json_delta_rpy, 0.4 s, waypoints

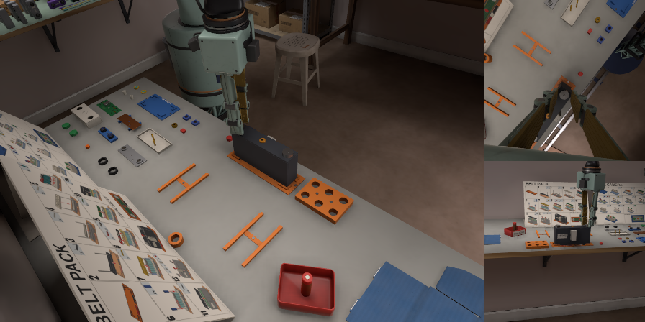R 573 -349 122, 0 0 -100, -47 88 0, 36. Base. Camera 1051 -761 606, -54 46 -71, 71 70 -9

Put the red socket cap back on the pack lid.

{"arm": {"position": {"x": -18.2, "y": 4.6, "z": 33.2}, "rotation": {"roll": -0.2, "pitch": -0.2, "yaw": 14.9}}, "base": {"forward": 0.1, "left": 0.0, "turn_left": 0.0}}
